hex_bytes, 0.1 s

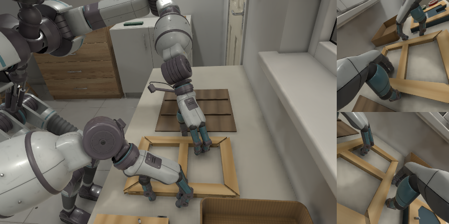R -53 524 379, 0 100 -1, 99 0 -13, 54, tips 21 21 153, 29 95 155, 6 96 155. L 36 525 592, 1 100 0, -45 0 89, 76, tips 20 -9 153, 29 -104 155, 6 -105 155. Camera 548, -5 55 83, 100 9 0

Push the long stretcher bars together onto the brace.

7D97FA8018008008008B28008008008008008008008008007F181F80080080080063F8087ED7FD800800800800800800
